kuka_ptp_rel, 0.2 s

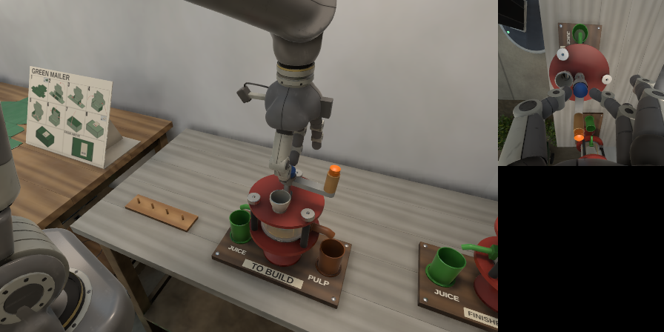R joints 0 8 -23 105 -17 78 -60, 505 -164 296, 3 1 -100, 97 24 3, 31, tips 0 -29 176, 30 95 176, 0 25 178, -30 95 176. Torso joints 704. Base. Camera 96 -404 658, 60 51 -61, 63 -78 -3

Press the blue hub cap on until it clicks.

GRIP(33.6)
SET_index({index_x 0.0, index_y 19.9, index_z -10.9})
SET_middle({middle_x 0.0, middle_y 1.0, middle_z -0.1})
SET_ring({ring_x 0.0, ring_y 20.4, ring_z -11.1})
